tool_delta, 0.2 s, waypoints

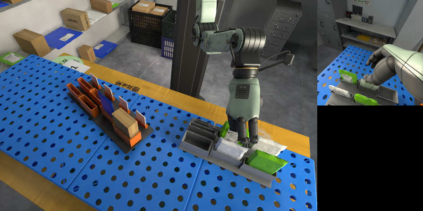R 284 464 295, 36 91 -19, -48 0 -88, 34, tips 19 30 149, 31 83 150, 8 82 150, -13 48 80. Camera 774, 1 76 65, 100 -1 0

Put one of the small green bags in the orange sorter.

R545492535502514498499t500500500i500500500m500499500r500500500
